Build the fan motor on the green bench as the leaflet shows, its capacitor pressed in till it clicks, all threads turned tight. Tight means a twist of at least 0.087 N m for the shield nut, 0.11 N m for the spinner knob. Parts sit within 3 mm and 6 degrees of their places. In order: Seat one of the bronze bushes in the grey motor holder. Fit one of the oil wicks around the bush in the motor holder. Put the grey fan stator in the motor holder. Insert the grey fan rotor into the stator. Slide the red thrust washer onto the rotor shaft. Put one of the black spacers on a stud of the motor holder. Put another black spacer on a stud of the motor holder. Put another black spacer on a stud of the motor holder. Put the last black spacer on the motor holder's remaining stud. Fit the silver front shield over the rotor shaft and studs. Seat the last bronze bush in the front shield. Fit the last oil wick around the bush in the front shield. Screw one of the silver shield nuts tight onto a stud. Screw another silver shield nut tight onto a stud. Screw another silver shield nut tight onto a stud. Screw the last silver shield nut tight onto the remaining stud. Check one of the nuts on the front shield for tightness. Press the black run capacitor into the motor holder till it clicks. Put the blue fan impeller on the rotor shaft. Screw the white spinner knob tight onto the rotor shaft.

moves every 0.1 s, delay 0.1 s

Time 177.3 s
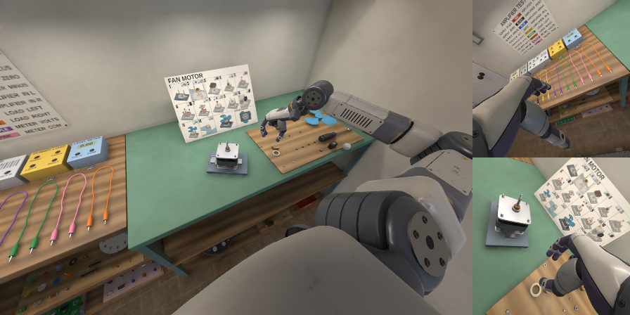C547 R538602376498600500419499559043t515518624i524576625m507576625r490541566l478539560e617563307 L370556238500600500559500419096t515512623i521394624m504394625r487393622l472396602e385549147

R521540505500492499500
R511533503500495499500
R504523501500497499500
R501516500
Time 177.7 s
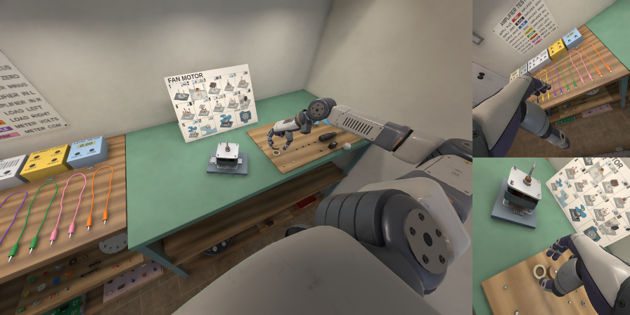C547 R546616377500600500414500551043t515518624i524576625m507576625r490541566l478539560e618564303 L370556238500600500559500419096t515512623i521394624m504394625r487393622l472396602e385550147

R501509500
R500505500
R500502500e500496501
hold
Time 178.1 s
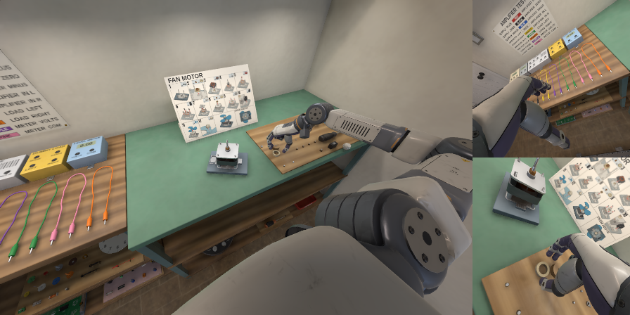C547 R546620377500600500413500550043t515518624i524576625m507576625r490541566l478539560e618564304 L370556238500600500559500419096t515512623i521394624m504394625r487393622l472396602e385550147

hold
hold
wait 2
R499504501500499500500
R499508501
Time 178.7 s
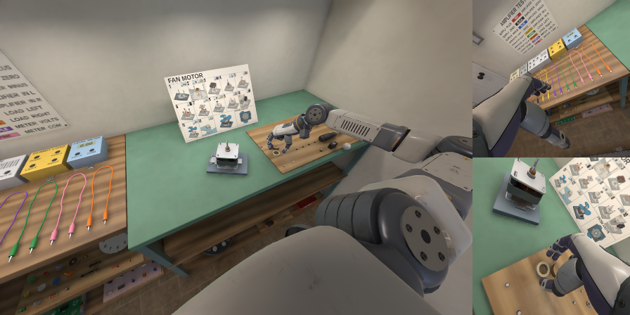C547 R546620377500600500413500550043t515518624i524576625m507576625r490541566l478539560e618563304 L370556238500600500559500419096t515512623i521394624m504394625r487393622l472396602e385550147

R499512501
R500513500501500500500
R500512500e499495503
R501510500e499494503
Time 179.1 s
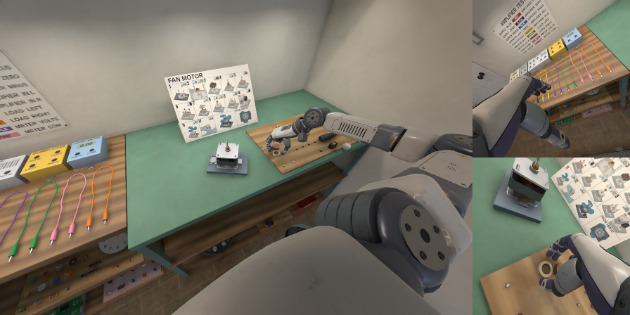C547 R545624378500600500413500549043t515518624i524576625m507576625r490541566l478539560e618562305 L370556238500600500559500419096t515512623i521394624m504394625r487393622l472396602e385550147

R500506500
R500503501
hold
hold
hold
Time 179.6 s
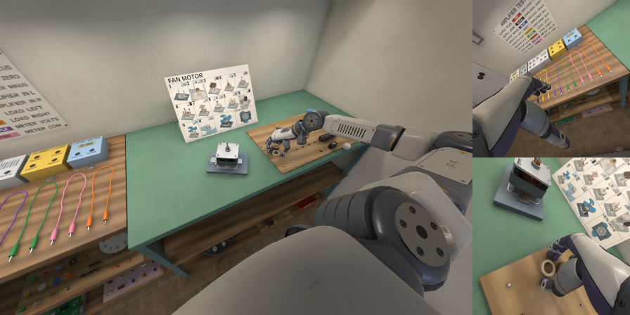C547 R545626378500600501413500549043t515518624i524576625m507576625r490541566l478539560e617560306 L370556238500600500559500419096t515512623i521394624m504394625r487393622l472396602e385550147

Rt500506500i500496500m500496500
Rm500495500
Ri500495500
Ri500496500m500495500
Rt500505500i500496500m500495500
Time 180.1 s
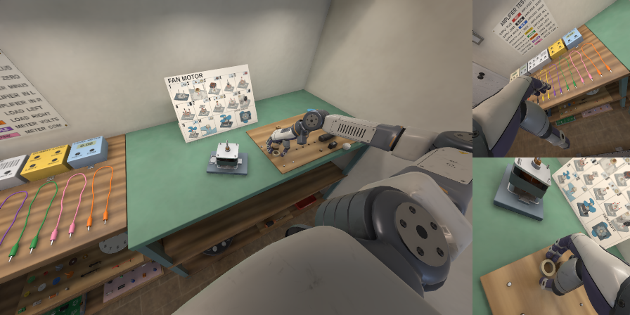C547 R546626378500600501413500549037t515519625i524571625m507571625r490541566l478539560e617560306 L370556238500600500559500419096t515512623i521394624m504394625r487393622l472396602e385550147

Rt500506500i500496500m500495500
Ri500496500m500495500
Rt500507499i500496500m500495500
Rt500508499i500496500m500495500
